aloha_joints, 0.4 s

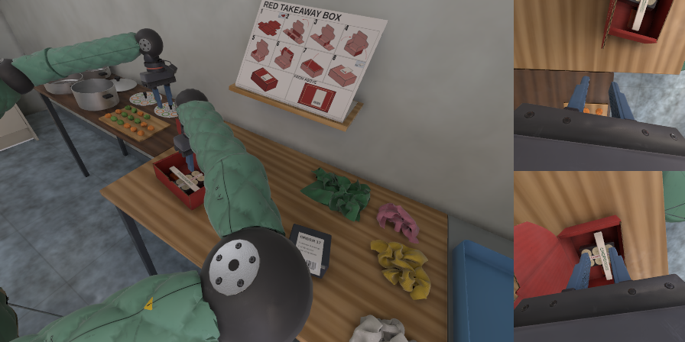R joints 122 34 -109 105 -64 81 -24, 730 -72 971, 0 5 -100, -100 4 0, 31. L joints 107 45 -87 89 107 -99 -44, 831 242 1034, 0 -15 -99, -100 3 0, 33. Torso joints 443. Base. Camera 394 -571 1475, 60 45 -66, 66 -75 8
[1.860, 0.777, -1.511, 1.561, 1.874, -1.721, -0.764, 0.30, 2.124, 0.601, -1.909, 1.826, -1.119, 1.407, -0.414, 0.28, 0.443, 0.000, 0.000, 0.000]

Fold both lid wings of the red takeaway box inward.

[1.861, 0.704, -1.512, 1.567, 1.882, -1.698, -0.688, 0.30, 2.159, 0.713, -1.877, 1.777, -1.075, 1.491, -0.542, 0.28, 0.442, 0.000, 0.000, 0.003]
